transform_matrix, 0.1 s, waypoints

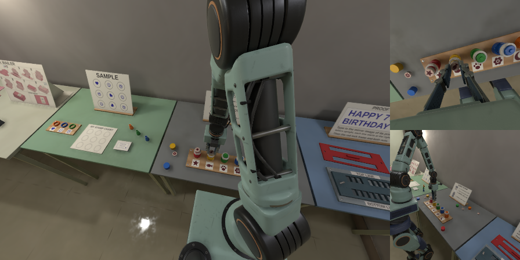R 347 126 101, 0 0 -100, 1 -100 0, 25. Base. Camera -8 149 771, 57 11 -81, 19 -98 0
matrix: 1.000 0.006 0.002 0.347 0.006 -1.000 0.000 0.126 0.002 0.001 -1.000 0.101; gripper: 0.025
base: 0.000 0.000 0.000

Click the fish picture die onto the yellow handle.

matrix: 1.000 0.006 0.005 0.347 0.006 -1.000 -0.002 0.126 0.005 0.002 -1.000 0.109; gripper: 0.000
